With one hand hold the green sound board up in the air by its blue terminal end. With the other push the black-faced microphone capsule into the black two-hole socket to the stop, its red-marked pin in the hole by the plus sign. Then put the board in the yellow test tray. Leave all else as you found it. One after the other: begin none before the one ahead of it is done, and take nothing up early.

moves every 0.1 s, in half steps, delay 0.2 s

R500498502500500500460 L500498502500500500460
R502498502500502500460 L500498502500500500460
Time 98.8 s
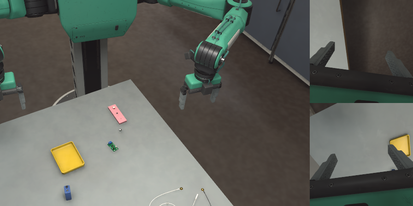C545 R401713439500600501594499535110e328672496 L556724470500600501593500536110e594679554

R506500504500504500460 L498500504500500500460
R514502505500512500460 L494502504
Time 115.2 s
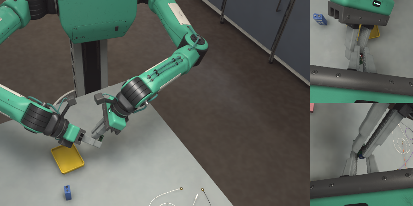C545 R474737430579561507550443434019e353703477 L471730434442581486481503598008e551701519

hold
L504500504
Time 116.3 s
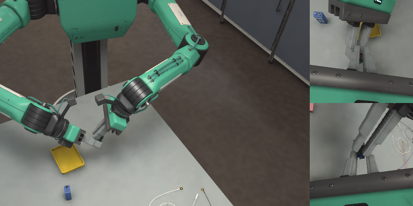C545 R474738430579561507550443434019e353703477 L472731434443581486481503598008e551701520

L506500504
L508502503
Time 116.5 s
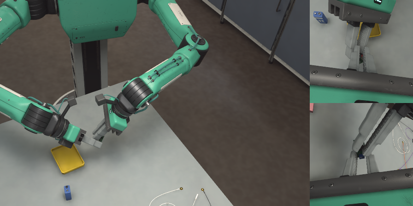C545 R474738430579561507550443434019e353703477 L472731434443581486481503598008e552701520

hold
L508504503
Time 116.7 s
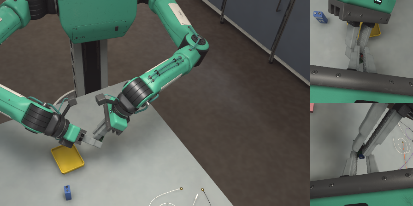C545 R474738430579561507550443434019e353703477 L472731434443581486481503598008e552701520

L508504503
hold
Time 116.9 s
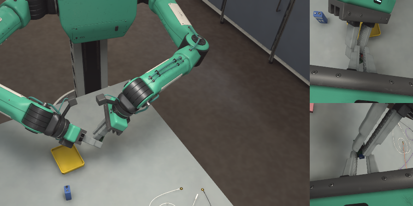C545 R474738430579561507550443434019e353703477 L472731434443581486481503598008e552701520

hold
hold
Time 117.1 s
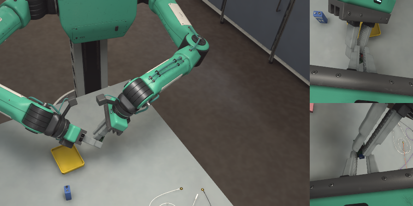C545 R474738430579561507550443434019e353703477 L472732434442581486481503598008e552702520

L504500502
L502498502
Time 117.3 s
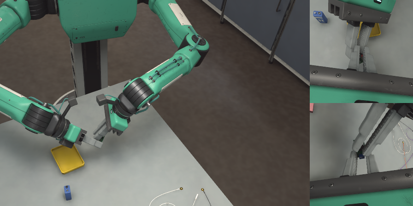C545 R474738430579561508550443434019e353703477 L472732434442581486481503598008e552702520

L498496502500498500500
L496494502500498504500
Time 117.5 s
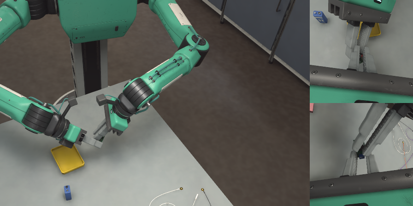C545 R474738430579561508550443434019e353703477 L472732434443581486481503598008e552702520

L496492502497498512500
L498492502495498518500
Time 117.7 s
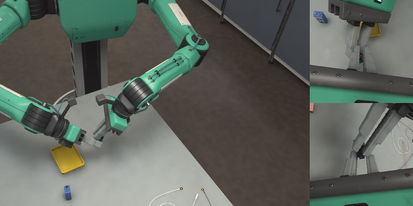C545 R474738430579561508550443434019e353703477 L472731434442580486480503598008e552702520

L500494502495500516500
L500494502495500512500
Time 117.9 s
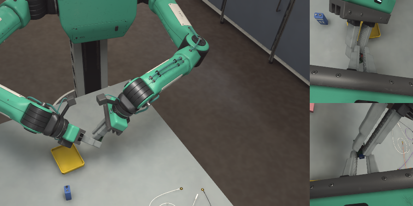C545 R473737430579561508550443434019e353703477 L472731434440578485480503598008e553703520

L500498504
hold
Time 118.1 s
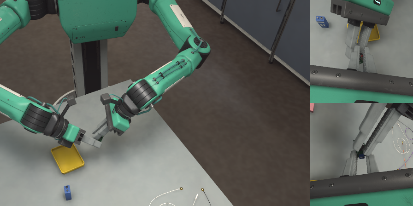C545 R474737430579561508550443434019e353702477 L472730433435574483479504598008e554705521

hold
L502498502502498502500
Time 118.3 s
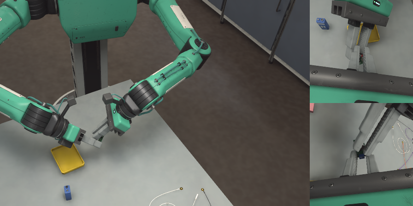C545 R474737430579561508550443434019e352703477 L471730434434573482479505598008e555707522

L502498502504498502500
L502500502504498502500
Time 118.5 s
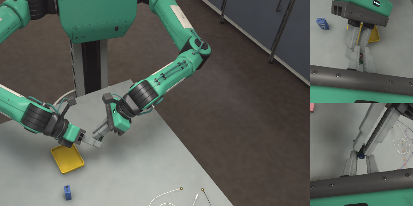C545 R474737430579561508550443434019e352703477 L471730434434573482479505598008e555707522

L502500504504496502500
L504500504
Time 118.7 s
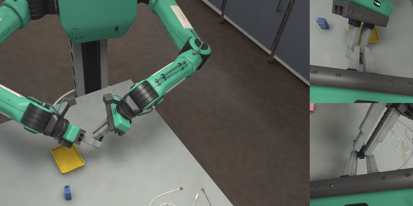C545 R474737430579561507550443434019e353703477 L471730433433572483478503598008e555707522

L504502504
hold
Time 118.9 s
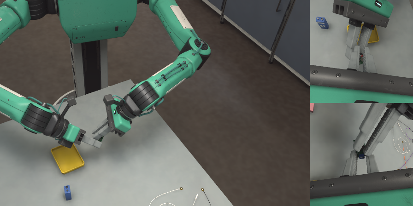C545 R474738430579561508550443434019e353703477 L471731433432572483477501597008e555707522

hold
L502500502
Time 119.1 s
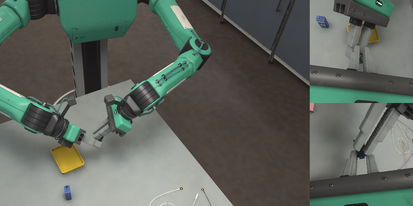C545 R474738430579561508550443434019e353703477 L472731434432572483476501597008e555707522

hold
L502500504
L502500504
hold
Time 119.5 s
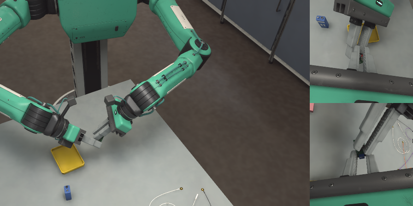C545 R474738430579561507550443434019e353703477 L472731433432572483476501597008e555708522

hold
L502500502
Le496496498
L504500502
hold
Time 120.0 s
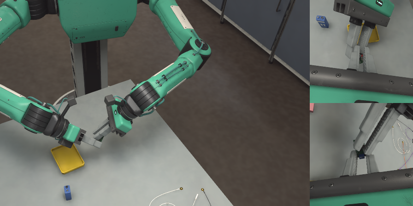C545 R474738430579561507550443434019e353703477 L472731433432572483477501597008e555708522

hold
L504502504
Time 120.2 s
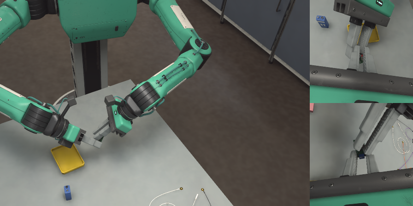C545 R474738430579561507550443434019e353703477 L472731433432572483477501597008e555707522

hold
L504500502
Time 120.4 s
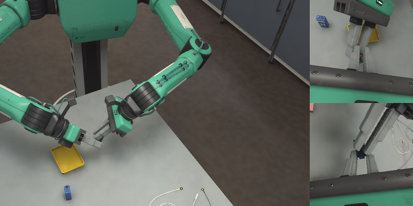C545 R474738430579561507550443434019e353703477 L472731433432572483477501597008e555707522

R500496502500500498500 L504500502
hold
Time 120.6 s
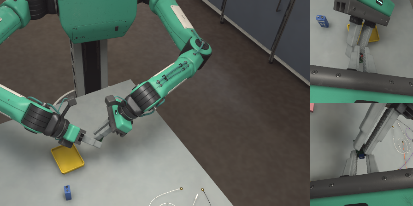C545 R474738430579561507550443435019e353703477 L472731434432572483476501597008e556707522

hold
hold
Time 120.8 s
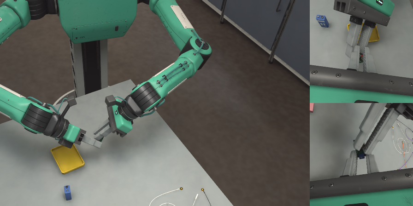C545 R474738430579560508550443434019e353703477 L472731434432572483477501597008e556707522

L506500504
L506502504
L506502502
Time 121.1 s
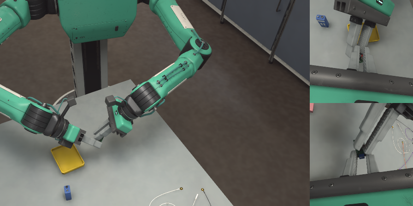C545 R474738430579560507550443434019e353703477 L472731434432572483477501597008e556707522

L506502502
hold
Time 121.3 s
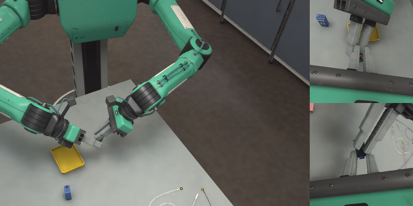C545 R474738430579560508550443434019e353703477 L473732434432572483476501597008e556707523

hold
hold
L504498502
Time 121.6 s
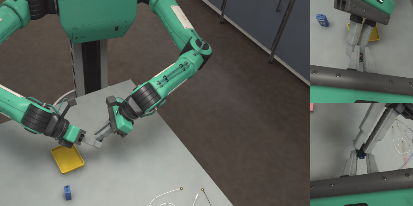C545 R474738430579561507550443434019e353703477 L473732434432571483477501597008e556708523

L502496502500500500510
L500498502500500500507
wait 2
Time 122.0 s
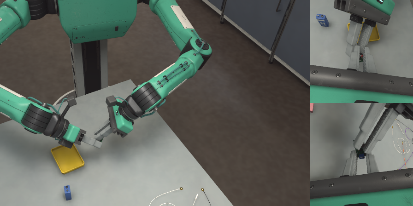C545 R474738430579560507549443434019e353703477 L473732434432571483477501597008e556707522

hold
L502496504
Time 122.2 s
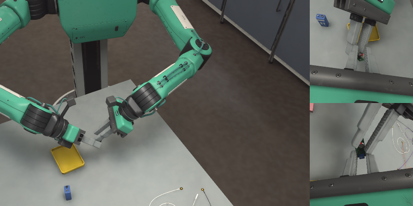C545 R474737430579560507549443434019e352703477 L473732434432572483477501597015e556708522

L504490504
L514476507
R498498504500500504500 L529464514
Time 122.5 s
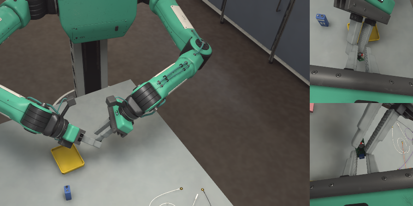C545 R474737430580560508549443434019e352703477 L473731434432572483477501597015e556707523

R486502501497500516500 L550456528
R468510500495500534500 L561456537e550482526
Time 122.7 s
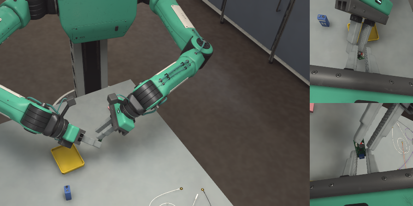C545 R473738430579560508550443434019e352703477 L475729434432572483477501597015e557707523

R444526498494502558500 L550468530
R424538494490502577500 L525486518
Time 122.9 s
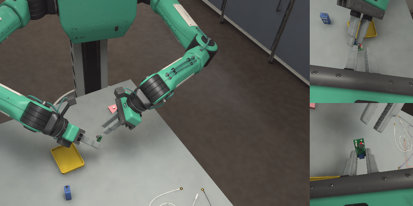C545 R470739430571570507556449435019e353698477 L483723438432572483476501597015e565704527

R412546491488502585500 L508496507
R411546489488502585500
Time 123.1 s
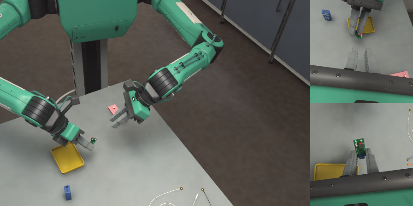C545 R464742430557582504565459436019e353695476 L485721440432571483476501597015e567703528

R434538493491502564500
R464528497495502536500
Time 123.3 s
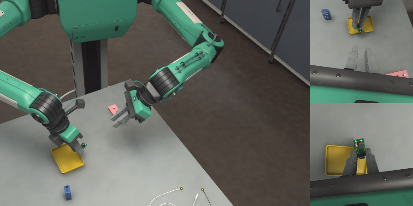C545 R455747428528596500575478437019e357688475 L486721440432572483476501597015e567703528

R484520503499500516500
R496510504500500506500
